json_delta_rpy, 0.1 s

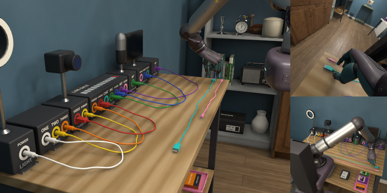R 372 -411 850, 1 -29 -96, -100 -4 0, 14, tips 15 26 124, 15 67 126, 6 43 74, -10 40 66, -22 39 60. Base. Camera 184 998 1196, 33 -89 -32, -94 -35 0

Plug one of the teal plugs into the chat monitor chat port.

{"arm": {"position": {"x": -0.4, "y": -2.3, "z": -2.4}}}
